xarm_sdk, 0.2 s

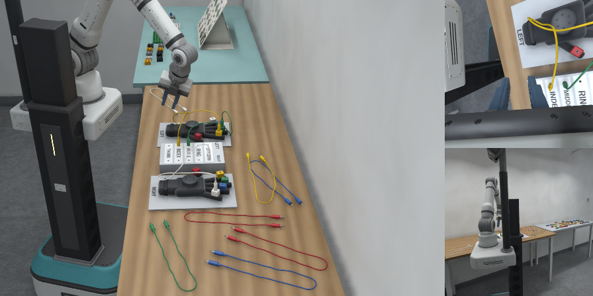R -30 -388 193, 17 35 -92, 17 -93 -32, 28. Base. Camera -1698 -1009 1051, 84 21 -51, 25 -97 1
arm.set_servo_cartesian([-29.7, -388.3, 192.6, -160.9, -12.3, 6.0])
arm.set_gripper_position(214)
base.move(0.0, 0.0, 0.0)

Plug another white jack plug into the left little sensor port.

arm.set_servo_cartesian([20.9, -365.3, 191.1, -155.8, -0.1, 10.5])
base.move(0.2, 0.0, 0.0)
